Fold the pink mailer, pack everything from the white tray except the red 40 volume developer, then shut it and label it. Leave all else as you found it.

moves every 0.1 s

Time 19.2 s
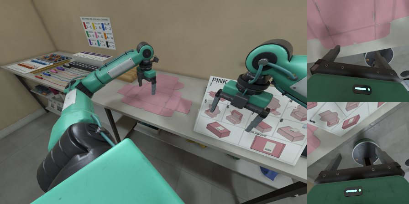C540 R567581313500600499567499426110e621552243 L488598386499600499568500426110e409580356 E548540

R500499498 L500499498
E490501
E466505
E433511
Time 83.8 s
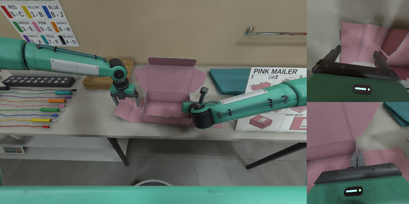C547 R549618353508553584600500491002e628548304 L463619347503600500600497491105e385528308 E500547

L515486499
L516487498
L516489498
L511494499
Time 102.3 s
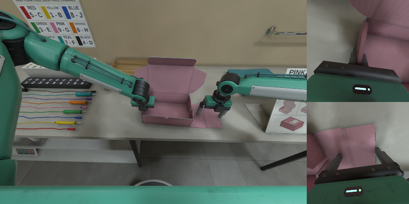C547 R574629337498600500600502490107e644545283 L486628349503593537600501491009e407526319 E500547

R495490500
R494488500
R493486500
R491485500
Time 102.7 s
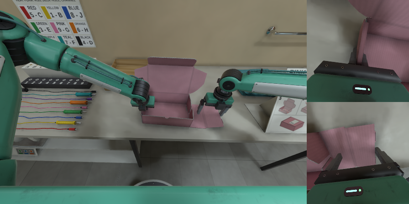C547 R573624337498600500599502490107e645544282 L486628349503593537600501491009e407526319 E500547

R490485501
R489485501
R487484501
R485485501e494491506
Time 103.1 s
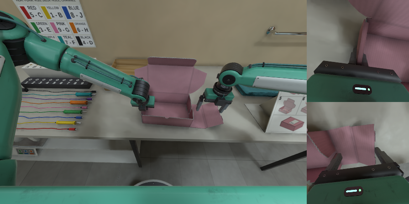C547 R570617337498600500599502490107e644541283 L486628349503593537600501491009e407526319 E500547

R483487501
R482488501
R483490501
R488495501
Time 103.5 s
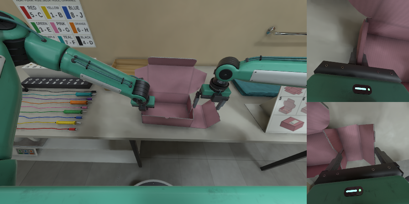C547 R564612338498600500600502490106e641538286 L487628349503593537600501491009e407526319 E500547

R494499500
hold
hold
R506505499
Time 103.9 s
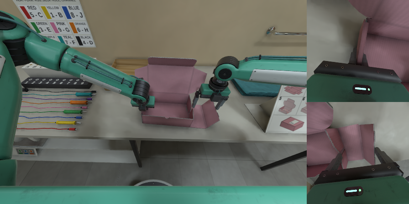C547 R564612338498600501600502490106e640537287 L487628349503593537600501491009e407526319 E500547

R514507498500500501483
R518505498
R518502498500500500469
R522499498499500499500
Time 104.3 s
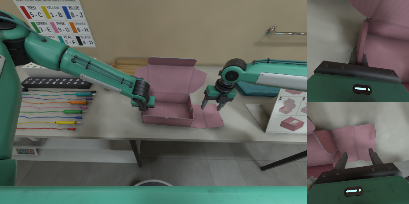C547 R572614337498600500600502490064e644540282 L487628349503593537600501491009e407526319 E500547

R527498497499500498470e512503482
R527500497e512504481
R525503497500500499470e510505483
R524505498e510507483
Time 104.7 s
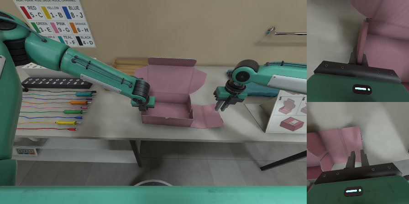C547 R582615336499600500600501491018e649542274 L487628349503593537600501491009e407526319 E500547

R523508498500500500482e509508484
R518516499e506509490
R512522499e503508496
R505523499
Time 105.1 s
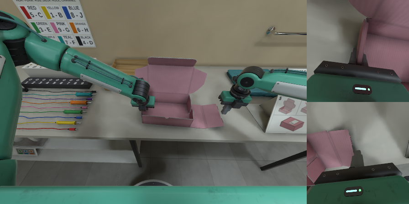C547 R591622335499600500600501491000e652546269 L487628349503593537600501491009e407526319 E500547

R500520500
R495511501
R491501501501500502500
R489491500501500508500
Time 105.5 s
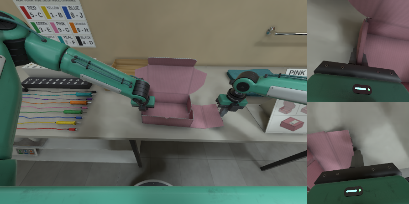C547 R589626335498600500600502491000e652547270 L487628349503593537600501491009e407526319 E500547

R487486500501500514500
R482484501502500522500
R478483501503499529500
R475484501503499531500
